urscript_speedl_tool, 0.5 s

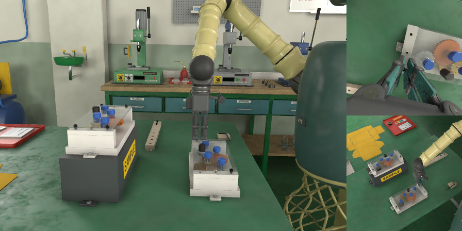R 98 327 1024, 1 100 0, -11 0 -99, 9. Base. Camera 1271, 0 25 97, 100 -2 0

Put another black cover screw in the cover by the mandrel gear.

speedl(in_tool([-0.007, 0.014, -0.004, 0.00, -0.01, 1.70]), a=5)
rq_move(254)
set_base([0.000, 0.000, 0.000])
